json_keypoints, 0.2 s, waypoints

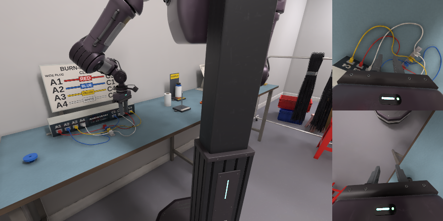R 403 -346 897, 0 0 -100, 48 88 0, 44. L 394 346 869, 1 1 -100, -83 56 0, 29. Base. Camera -533 278 1230, 91 -18 -37, -20 -98 -1
{"right": {"points": [403.7, -346.6, 1016.8, 387.9, -373.9, 896.7, 418.8, -318.1, 896.9]}, "left": {"points": [392.9, 345.6, 989.2, 373.7, 360.2, 869.1, 414.4, 332.4, 869.3]}, "base": [0.0, 0.0, 0.000]}

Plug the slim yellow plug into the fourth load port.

{"right": {"points": [403.2, -347.0, 1017.0, 387.6, -374.2, 896.8, 418.4, -318.4, 897.1]}, "left": {"points": [344.9, 360.1, 996.6, 322.8, 370.6, 876.6, 367.4, 349.5, 876.6]}, "base": [-0.1, -0.1, 0.000]}
